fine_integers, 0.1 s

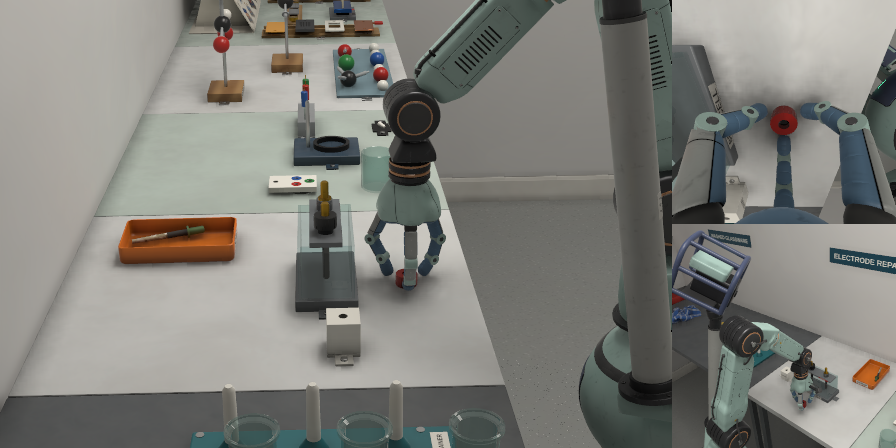R 270 187 21, 0 1 -100, -99 -13 0, 44, tips 0 -30 146, 26 15 147, -26 15 147. Base. Camera -434 1325 706, 54 -73 -41, -81 -59 -1
26980,18701,2076,-23554,20695,21,4408,0,-3018,14623,2615,1488,14663,-2588,1489,14660,0,0,0

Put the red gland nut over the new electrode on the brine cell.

26966,18702,1793,-23553,20692,17,4388,0,-3027,14622,2601,1460,14655,-2566,1462,14604,-18,8,0
